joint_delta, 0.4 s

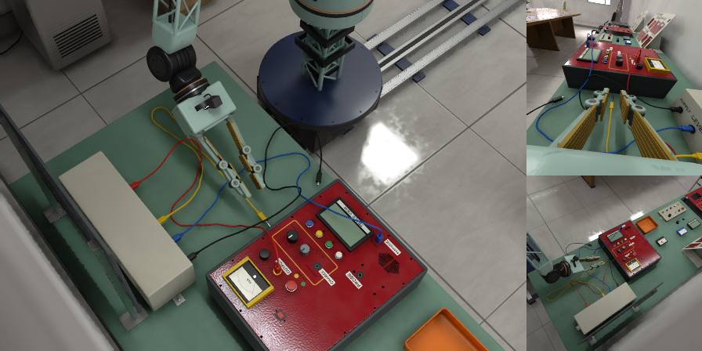R joints -17 55 107 97 56 22, 755 510 104, 2 87 -50, 100 -3 0, 28. Torso joints 156. Base. Camera 1180 1069 1356, -32 -39 -87, -78 63 1

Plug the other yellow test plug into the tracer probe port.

R501505502507498491500 B500500500
